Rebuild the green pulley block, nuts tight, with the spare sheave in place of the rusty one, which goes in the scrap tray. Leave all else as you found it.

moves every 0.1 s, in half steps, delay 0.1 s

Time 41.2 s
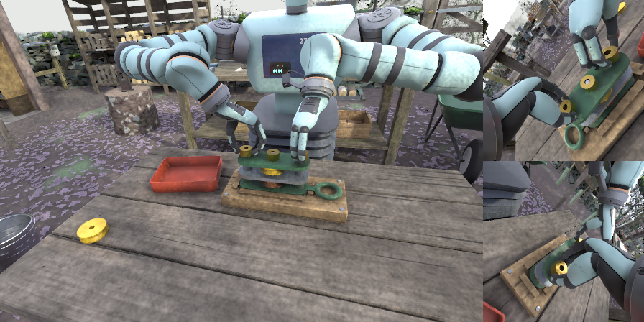C530 R498564370499600500598501482025t513521604i518559605m503559605e426518425 L527563362501600501552499585025t515479604i518441605m503441604e612532370

R503496503498608499500m500502500 L503496500500610503500m500499500e536532520
R503496503498608499500 L501498498502610504500t500501500
R501496498498610499500t499498500 L501498498500610503500t500502500i500501500
R500496497498612499500t499501501i500497500m500498500 L500496500500608503500t499499500i500502500m501501501
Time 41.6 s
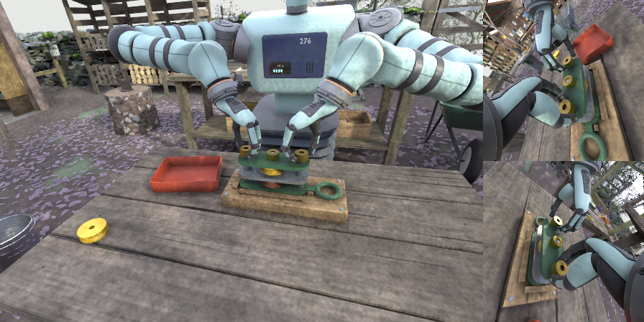C530 R498563370499600500554501416030t513519604i518562605m503561605e423510429 L527564362501600500598499518030t514481604i518438605m503439604e620539374

R500496500498610499500t500502500i500498499m500499500 L502496501502608501500t499497500i500501500m501499501
R500496500499606502500t500510499i499493499m500497500 L502496501500606500500t500489498i500505499m500502500
R500496500499586502500t500503500i500496500m500497500 L500496503499586502500t500496500i500504500m500504500
R502494501499556502500t500498501m500496501 L500496503499556502500t500501500m500505500
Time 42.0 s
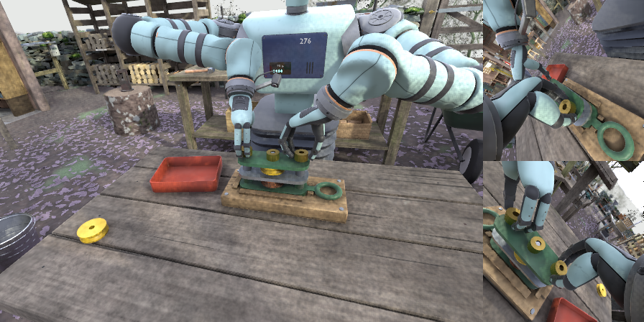C530 R498564370501600500474500403026t513520604i518559605m503560605e435504418 L528564361500600500580500440026t513478604i518440605m504439605e609537371

R499496502500510503500t501503500i500499500m500499500 L499496504500508500500t499501500i500499500m500499500e486504498
R499498502500466503500t502514496i499493498m500497499 L499496504501464498500t500490497i500505499m500502499
R500498503502428501500t502525491i499487495m500494497 L499496504500426497500t501479493i499511497m500504498
R499496504502402501500t502525491i499486495 L500496503498402499500t503474490i499516495m500508497
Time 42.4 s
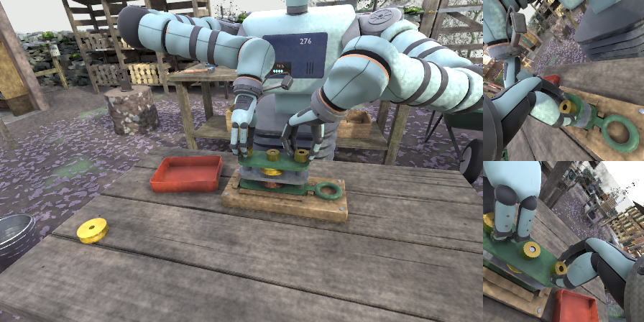C530 R499563370500600499464499407023t513521604i518557605m503557605e438502415 L527563361500600501573500432024t513478604i518442605m503441605e607537371

R497496503500392500500t502525491i500484495m501492497 L499496504499394502500t503476491e558508518
R497496503500390500500 L497496503499392502500t503476491i499516495m500508498
R499496502500388500500t501523492 L499496502500390500500
R499498502500390497500t501520493i499485495 L499496502500390500500t503477491m501507498e500484494
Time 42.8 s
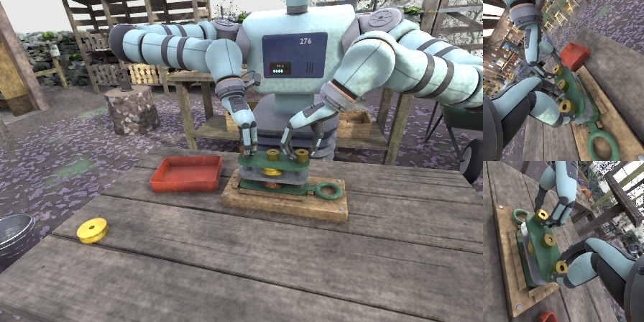C530 R499563370499600501540501408020t514524604i519556605m503557605e425510427 L527563362501600500600499504020t513476604i517443605m503443604e620538374

R497496500500392497500t501517494i498488496m500493498 L498496499499392502500t503479492i500514496m501506498
R500496500500392500500t501514495i498490497m500494498 L498496499500390503500t502481493i500513496
R500496500500390500500t500512497i499491498 L500498500502390501500t502482494i500512496m501505498
R500496500501394498500t500512497m501496499 L500496500500394500500t501484495i499511497
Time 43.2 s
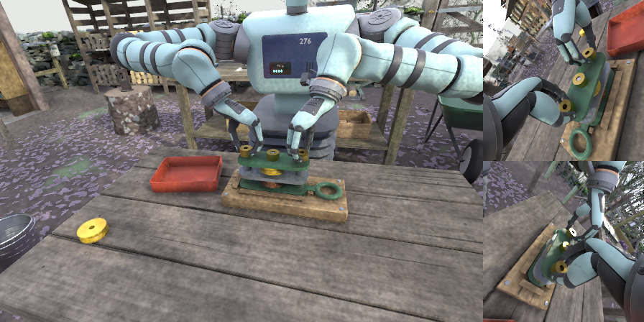C530 R498563370498600500595501468020t513524604i518556605m503557605e425516427 L527563362500600500564500577020t513475604i518443605m503443605e615533371

R500496500501414498500 L501496498498414499500t501485495i499510497m500504498
R502496501500438500500 L501496498500440500500m500504499
R503496503500468500500t499510497i499492498 L503496500500468500500i499509498
Rt499506499i499495499m500497499 L503496500500488500500t502482494
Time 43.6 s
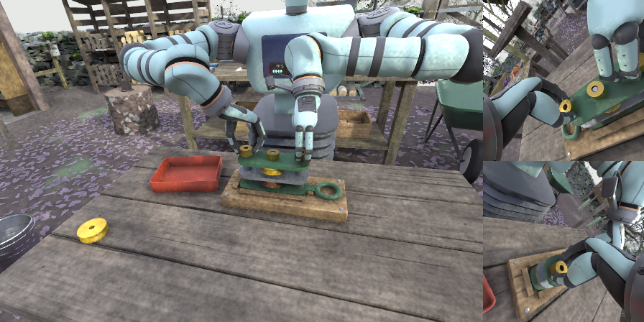C530 R498563370500600499595500533021t513523604i519556605m504557605e434520418 L527563362500600500506500600020t513477604i519444605m503443604e601520367

Rt499505499i499496499
hold
R502498501499502502500t500505499i500497499m500498499 L503496500500504500500t501488497i499507498m500503499
R502498501499518502500t500502500i500499500m500499500 L503496500502520501500t500496499i500502499m500501499
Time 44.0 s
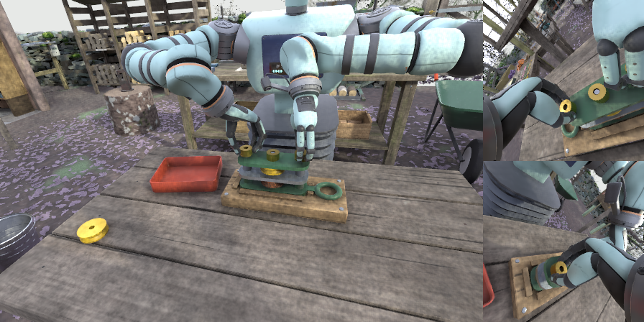C530 R498563370500600500593500536022t512522605i518556605m503557605e434520417 L527563362500600500501500600021t513476604i519443605m504443605e599518367

R502498501500542500500t500499500i500501500m500501500 L503498500502540501500t500501500i500499500m500499500e538554508
R502498501500568500500m500502500 L503498503502566501500m500498500
R502498501500588500500t500498500i500502500m500502500 L503498503502588501500t499501500i500498500m500497500
R502496501500594500500t501498500i500502500m500503500 L503498503500596500500t499502500i500498500m500497500
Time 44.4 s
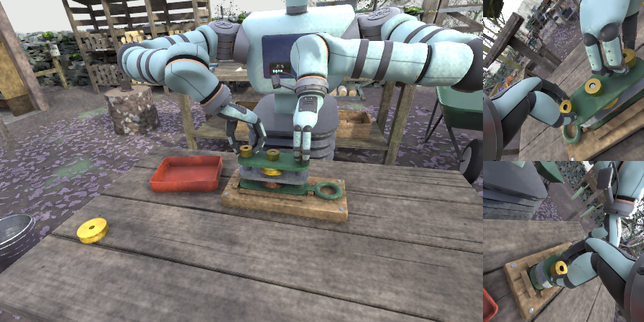C530 R498563370499600500600501506025t512521605i518558605m503558605e429519422 L527563362500600500531500595024t514478604i519442605m503442605e607527368

R502496501498596499500t501496500i500504500m500503500 L502498501500598500500t499503500i500497500
R502496501498598499500 L502496501500598503500
R503498503500596497500i500502500 L502496501500598503500t500503500e525528516
R502496501498596499500 L503496500500598503500
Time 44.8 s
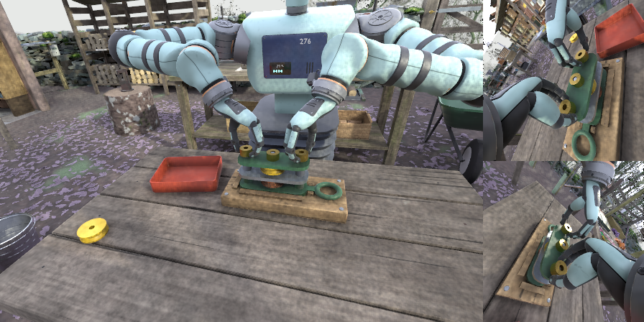C530 R498563370499600500578501437031t513518605i518561605m503561605e423512429 L527563362501600500587499550029t513481604i519439605m503439605e619536373

R500496500500598500500t500503500i500496500m500497500 L503498500502596501500t500498500i499503500m500502500
R501496498498598499500t500506499i499497499m500499500 L501498498502596501500t500496500i499502500m500501500
R501496498497596500500t501513497i499493498m500497499 L500496500502592501500t501488498i499507499m500503500
R500496500499578502500t500504500i500496500m500496500 L500496503499574502500t500497500i500504500m500503500
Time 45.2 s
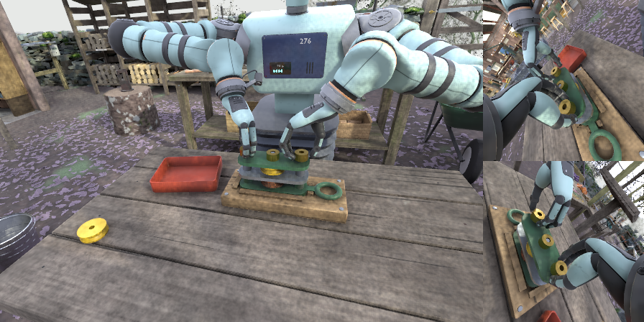C530 R499563370500600500516500401028t513519605i518560605m503560605e427507424 L528563362501600500598499478028t513480604i518440605m503440605e617538373

R500496500499550502500t500506499i500497500m500498500 L500496503499550502500t500501500i500502500m500502500
R500496500499508502500t502515496i500491498m500496499 L500496503500510500500t500492498i500506499
R499498502502468501500t504526490i499486495m500494497 L500496503500468500500t501481494i499512496m500504498e515510507
R497498503502436501500i499486495m500493497 L500496503498434499500t502474490i499516494m500507497
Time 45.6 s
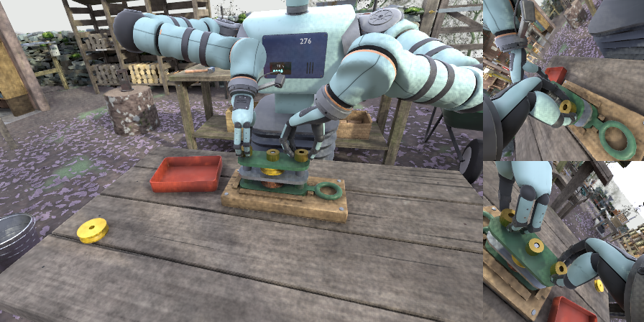C530 R499563370500600499480499402023t512522604i518556605m503557605e434503418 L528563362500600500584500445024t513478604i518442605m503442605e611537371

R499496502502414501500t503526490i499485495m501493498 L499498502498412499500t502476491i499515495
R499496502500404500500t502524491i499484495 L499496502500404500500t502476491i499516495m501508498
R499496502500400500500 L499496502500404500500e521492502
R499496502500400500500t501521492i500485495 L500496500500404500500
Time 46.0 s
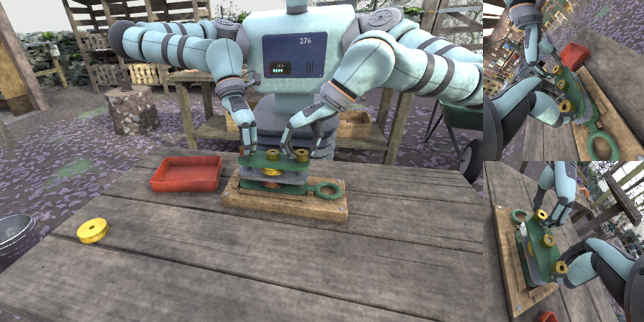C530 R499563370499600500538501407020t514524604i517557605m503557605e425509427 L527563362501600500600499503020t513476604i517443605m503443604e620537374

R500496500501402498500t501519494i500486496m500493498 L500496500499404502500t502478492
R498496499501402498500t500517494i500487496m500494498 L500496500499402502500t502480493i500514496m500507498
R500496500500402497500t500516495i499488496 L501498498502402501500t502482494i500513496m500506498
R500498500498402499500t500515495i500489497m500495498 L501498498502404501500t501483495i500512497
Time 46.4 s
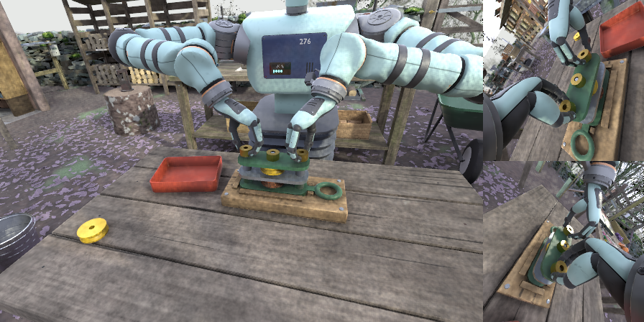C530 R498563370499600500591501458021t514524604i518557605m503557605e424513428 L527563362501600500572500569020t513476604i517443605m504442605e617532371

R500496500500406500500t500514496m500495499 L501496498500406500500t501484495i499511497m500505498
R502496501500424500500i500490497 L501496498498424499500t500485495i499510497
R502496501500450500500t500511497i499492498m501496499 L503496500498450499500t500488497i499507498m500503499e457466492
R503496503502494501500t500504499i499497499m500499499 L504496501500492500500t500495499i500502500m500501500
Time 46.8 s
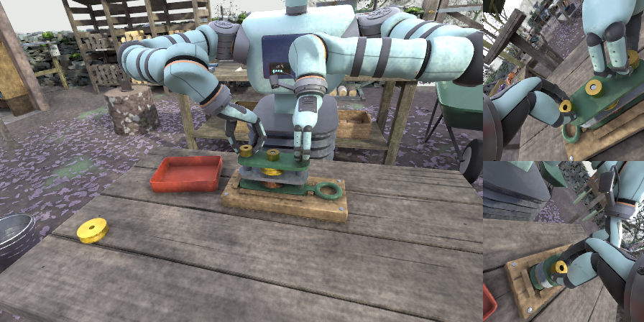C530 R498563370500600500597500525021t513524604i518557605m503557605e432519419 L527563361500600500514500599021t513477604i518444605m504443604e603521367

R503498503500538503500t501500500i500501500m500500499 L504496501502536501500t500499500i500499500m500499500
R503498503499576502500t501499500i500502500m500501500 L503498503502574501500t500500499i500498500m500498500
R502496501499598502500t501499500i500502500m500502500e456472546 L503498503502598501500t499501500i500498500m500497500
R502496501500606500500t501498500i500502500m500503500 L503498503500608500500t499501500i500497500m500497500
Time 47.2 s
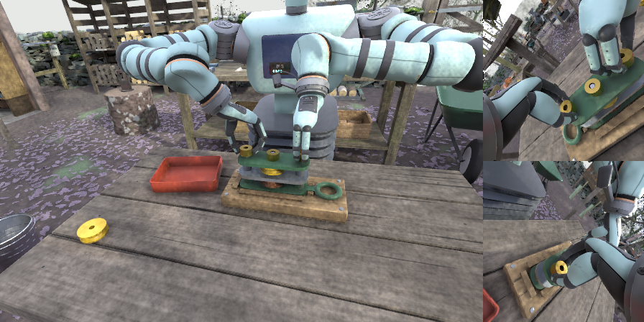C530 R498563370499600500600501502024t513522604i518558605m503558605e429518423 L527563362501600501534499594024t514479605i518442605m504442605e608527368

R502498501498608499500t500497500i500503500m500503500 L503498503499610502500t500503500i500497500m500496500
R503498503498606499500t500498500 L503498500500610503500t500502500m500498500
R503496503498606499500t500497500i500501500m500501500 L501496498500608503500t500503500m500499500e515526510
R501496498498606499500 L501496498502606504500
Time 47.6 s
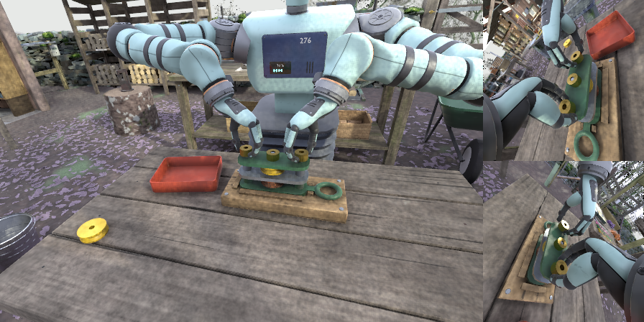C530 R498563370499600501571501429029t513520604i518562605m503561605e423508429 L527563362502600500592498539029t514481604i518439605m504438605e620535373

R500496497498608499500t500501500i500499500m500499500 L500496500502608504500t499498500i500502500m500501500
R501494498497610500500t500503500m501500500 L502494501500608503500i499501500m500500501
R500494500497608500500t500510498i499495499m500498499 L502496501499606502500t500490498i499506499m500502500
R500496500499588502500t500503500i500497500m500497500 L500496503500588500500t500497500i500503500m500503500
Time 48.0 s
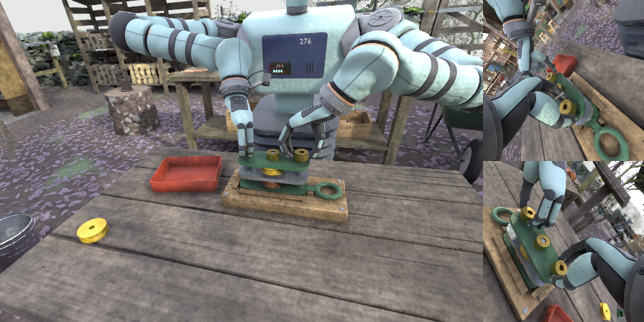C530 R498563370500600501496501400029t513519604i518561605m503561605e431502421 L527563361500600500591500459029t513481604i518440605m504439605e614538372

R500496500500562503500t500499500i500496500m500496500 L500496503500560500500t500497500i500504500m500505500
R500494500500516503500i500497501m500497501 L500496503500514500500t499503500i500498500
R500496503499470502500i500496500m500496500 L500496503500468500500t499501500i500501500
R499498504500430500500t501509498i500496499m500499500 L499496504498428499500t500490498i500507499m500502499e547520513
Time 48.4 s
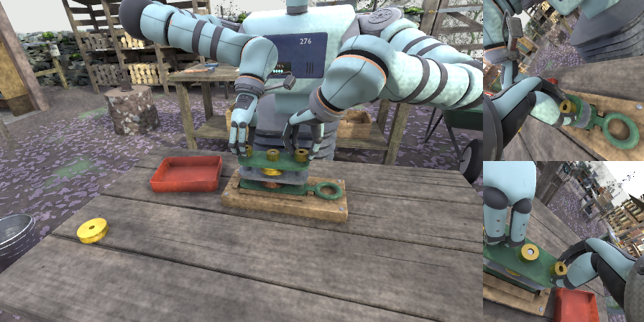C530 R499563370500600500455500411025t512520604i518557605m503558605e441497414 L528563361500600500565500424024t513478604i518441605m504442605e605535370

R499498504502404501500t502518495i500491497m500497498 L499498504498402499500t502480494i500514496m500506497
R499498504500394500500t502526491i499486495m500494497 L499498502500392500500t503474490i499517494m500508496
R500498503500390500500i499484494m501493497 L499496502499392502500m500508497
R499498502500390500500t501523492i499483494m501491497 L499496502499394502500t503475491i499516495m500508498e526490506
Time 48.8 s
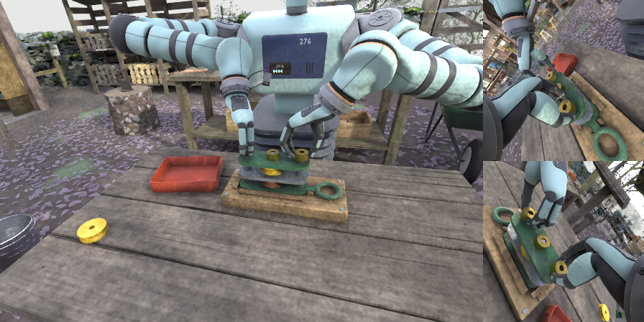C530 R499563370499600500518501402021t514524604i518557605m503557604e428506424 L527563362501600500598499481020t513476604i518444605m504443605e617537373

R497498500501394498500 L500496500500394503500
R497498500501396498500 L500496500502394501500t502476491
R498496499500392500500 L500496500500392500500t502478492i498515495
R500496500501390498500 L498496499500390500500t502482494i498514496m501507498
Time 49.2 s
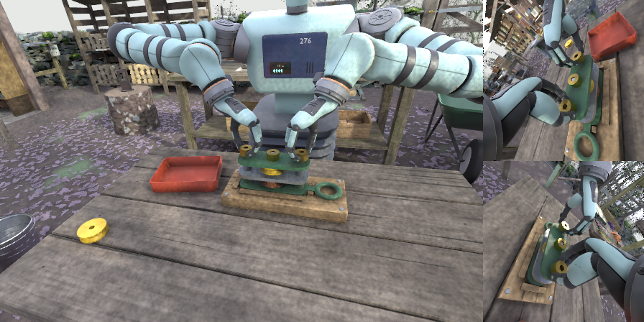C530 R498563370498600500584501446020t513524604i518557605m504557604e423510429 L527563362501600501581499558019t513475604i519443605m503443605e619533372

R502496501503392497500 L498496499499390502500t501484495i498512497m500506498
R502494501501408498500 L501494498499410502500t501485495m500505498
R502492501500434500500 L503494500500434500500t501485495i499510497
R503494503500462500500 L503494500500462500500t500486496i499508498m501503499
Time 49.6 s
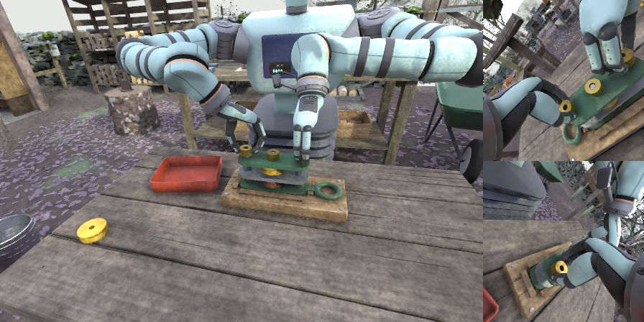C530 R498563370500600500598500520020t513524604i518556605m504557605e431517420 L527563361500600500518500598020t513477604i518444605m503444605e604522367

R503496503 L502494501500486500500
Rt502517495i499488497m500493498 Lt500484495i500509497
Rt501514496i499490497m500494498
R502496501
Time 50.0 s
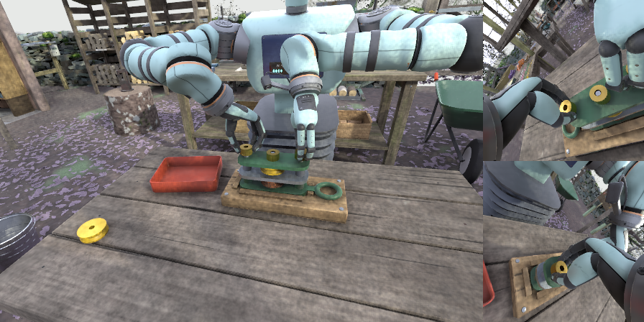C530 R498563370500600500593500537020t513524604i518556605m504557605e434518417 L527562361500600499501501600021t513477604i518444605m504443605e600516367

R502488501t501514496m500495498 L503490503
R502480501 L503480500t501482494i499510497m500504498e503500500
R493476496500508500500i500491498m500495499 L505476491500510500500
R479476488500518500500 L511476481503522500500t502481494i499511497m500505498
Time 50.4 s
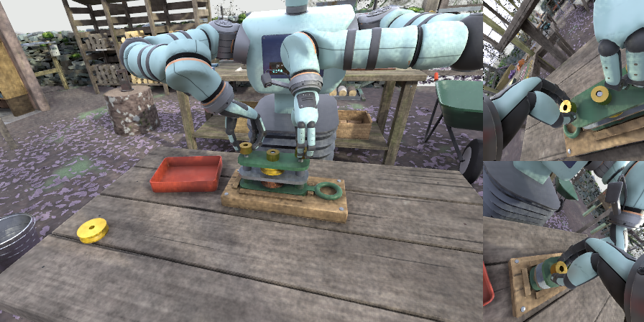C530 R498561370500600500593500536021t513523604i517556605m503557604e434517417 L527561361500600499501501600020t513477604i519444605m504443605e600516367

R469480481500526500500i500492498 L513482472502532501500t502481493i499512496m500506498
R460486476500532500500t502516495i499491497m500494498e480488520 L516488466500536500500t503480493i498513496
R455492475500536500500t502517495i499489497e482490519 L515492463498536499500
R455494475500536500500t502519494i499488496m501493497e482494519 L514496465499538502500t503481494
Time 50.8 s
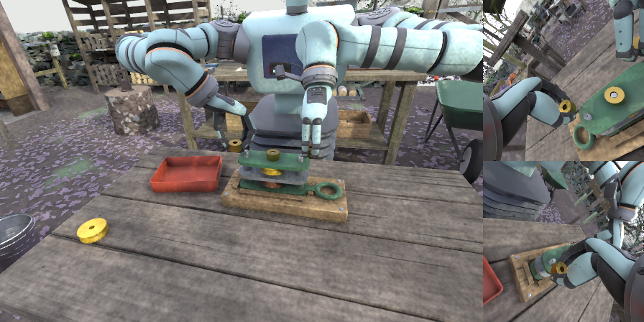C530 R491557366500600500598500518021t513523604i518556605m503557605e431514420 L529557355500600500523500597020t512476604i518444605m503443605e609522368

R457496477500536500500 L516498466499538502500
R457496474499536502500 L516496466500538500500
R457496474497534500500 L514496465500538500500
R457498477498534499500 L515498463500538500500
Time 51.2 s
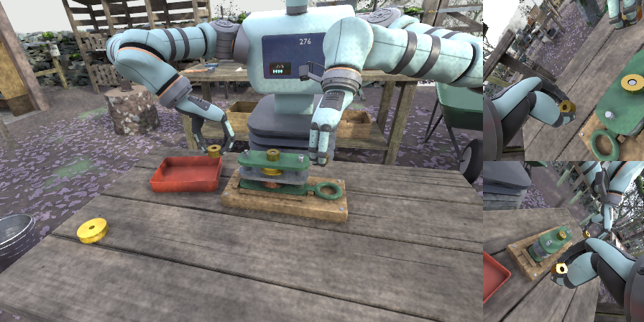C530 R481557359500600500600500490020t513523604i517555605m504557605e426513425 L532557346500600501549500587020t513476604i517444605m503443605e617528371

R457496477500536500500 L515496463497538500500
R455496475500536500500 L516496466497536500500t502482494i500512496
R457498474499536502500 L516498466500536500500
R457502474499536502500 L514496465500538500500t502483494
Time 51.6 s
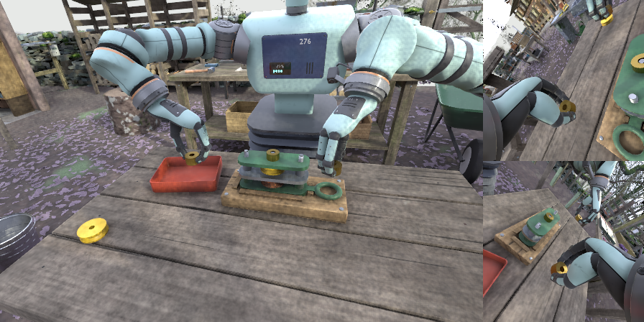C530 R471557353500600500593500464020t513523604i517555605m504557605e424512428 L536557338500600500572500569020t513476604i517444605m503443605e622531373

R457514477500534500500 L515500463498538499500
R457530477500534500500 L515502463497538500500t502482494i499513496
R466552479497530500500e500520500 L514510465499538502500t502481493
R476576485497522500500e504532495 L516522466500536500500
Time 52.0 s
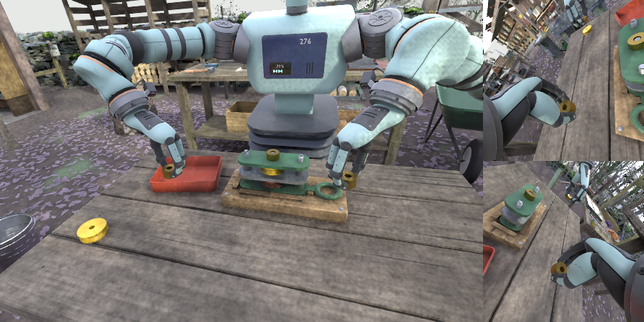C530 R461561347500600501580500440020t513523604i517555605m504557605e422513430 L539558329500600500589500546020t513476604i518444605m503443605e622533373

R487590494499512502500 L513546469498532499500t502480493i499514496
R497590500 L511572475498528499500
R500576503 L507588485498518499500m501506498
R500560503 L503592497
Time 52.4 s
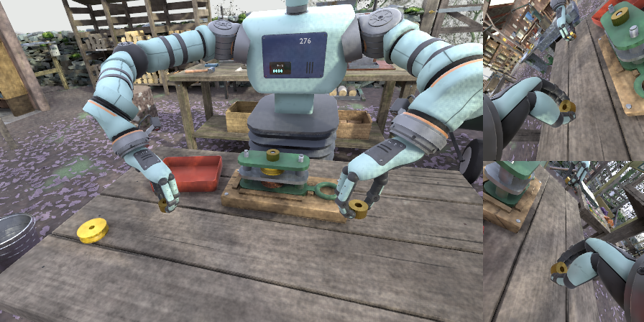C530 R457580345500600500573500432020t513523604i517555605m504557605e423522429 L541569322500600501597500522020t513476604i518444605m503443605e617539373

R502540504 L502580504t502482494i499513496
R503520503500500500500t501516495i500491497m500494498 L502564504
R503508503t501507498i500496499m500498499 L500542503
Rt500499500i500501500m500501500 L502524501t501485496i499511497m501505499
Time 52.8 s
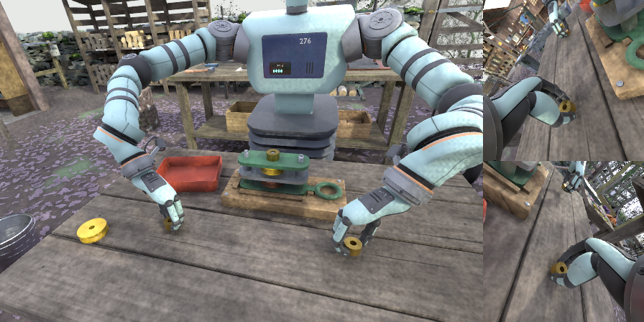C530 R457590345500600500573500432020t513523604i518555605m504557605e425528429 L542587321500600500598500520020t513476604i518444605m503443605e615548376

R500498503t500499500m500501500 L500510503t501494499i500505499m500502500
Rt500498500i500502500m500502500 L500502503t500501500i500499500m500499500
Rt500498500i500502500m500502500
Rt500495500i500505500m500505500 Lt500501500i500498500m500498500
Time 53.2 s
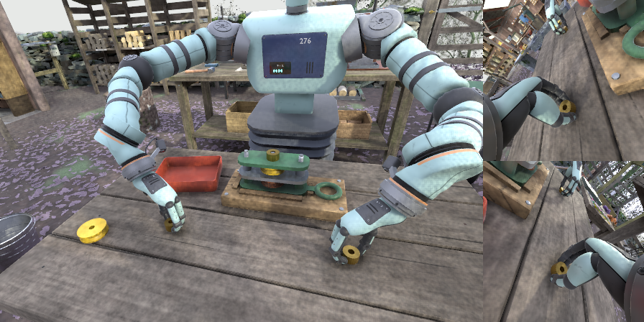C530 R457591345500600500573500432025t513521604i518557605m504559605e425528429 L542591321500600500598500520023t512478604i518443605m503442605e614550377

Rt500495500i500505500 Lt500502500i500498500m500497500
Lt500505500i500495500m500495500
Lt500506500i500495500m500495500
Lm500498500
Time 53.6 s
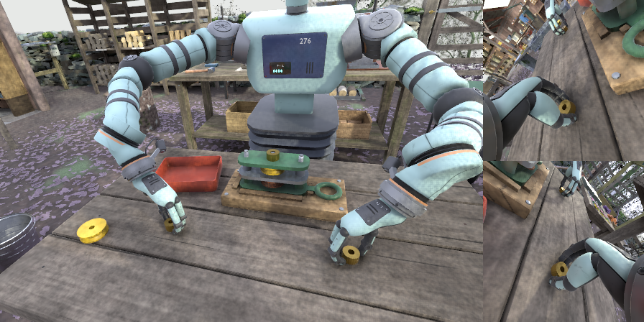C530 R457591345500600500573500432034t513516604i518562605m504563605e425529428 L542591321500600500598500520029t512481604i518439605m503438605e614550377

Rt500498500i500502500m500501500 Lt501502500i500499500
R500484503t500493500i500507500m500507500 L500486503t501504500i500497500m500498500
R502470501t500487500i500513500m500512500 L502472501
R503458503t500483500i500517500m500517500 L502458501t500503500
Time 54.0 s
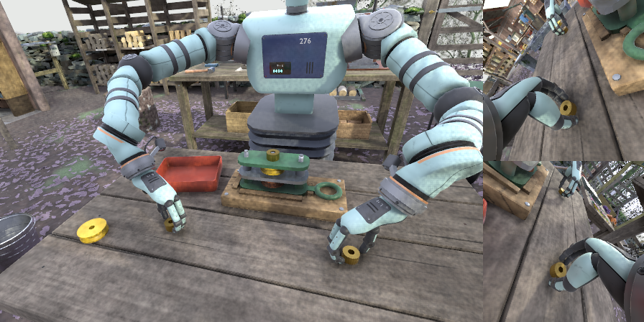C530 R457589345500600500573500432041t513512604i518566605m504566605e425528429 L542590321500600500598500520036t513485604i518436605m503436605e614550377

R502448504 L500448503
R502436504m500508500e494462500 L500436506500502500500
R500422506500502500500 L499424507502504501500
R502410513500510500500 L493414515502508501500
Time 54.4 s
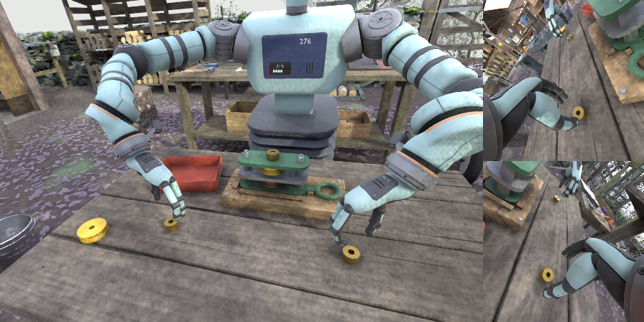C530 R458577345500600500573500432071t512498604i518581605m503581605e423521429 L541578321500600500598500519040t513487604i518434605m503434605e616545375

R505404522500518500500 L485404524500514500500
R507418532500526500500 L476416540500524500500
R506438539501532498500 L469440552500532500500
R506462542501536498500 L465466557500536500500
